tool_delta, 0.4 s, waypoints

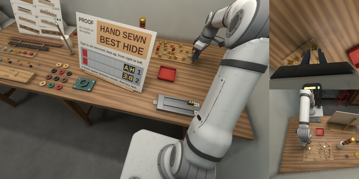R 378 492 576, 0 100 0, -74 0 -68, 26. Base. Camera 541, 0 83 56, 100 0 0

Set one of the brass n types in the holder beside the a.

R500501521500500500500
